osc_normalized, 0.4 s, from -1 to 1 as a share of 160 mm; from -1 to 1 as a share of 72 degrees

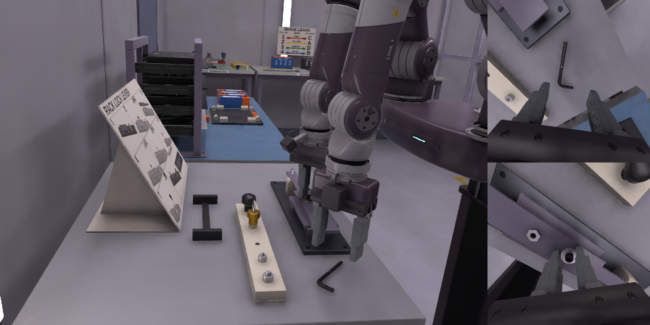R 339 -16 65, -1 -1 -100, 71 -70 0, 24. L 362 237 78, 0 0 -100, -69 73 0, 60. Base. Camera 603 834 419, -12 -94 -31, -99 11 5

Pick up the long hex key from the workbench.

[0.025, -0.005, 0.328, 0.001, -0.001, 0.069, 0.49, -0.005, -0.125, -0.095, 0.000, 0.000, 0.000, -0.27, 0.000, 0.000, 0.000]
